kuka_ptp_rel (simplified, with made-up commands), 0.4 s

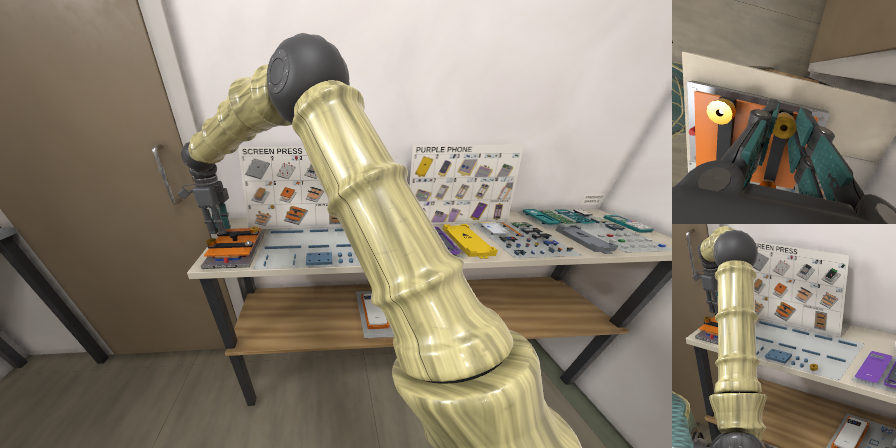R joints 136 3 18 72 -16 -67 143, 892 -103 66, -1 0 -100, 82 -57 -1, 23. Torso joints 409. Base. Head -35 28. Camera 126 -52 433, 72 -50 -48, -57 -82 0

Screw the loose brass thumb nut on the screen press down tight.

PTP_REL {A1 -0.98, A2 1.92, A3 2.96, A4 -0.33, A5 -3.41, A6 -0.93, A7 -13.49}
GRIP(38.1)
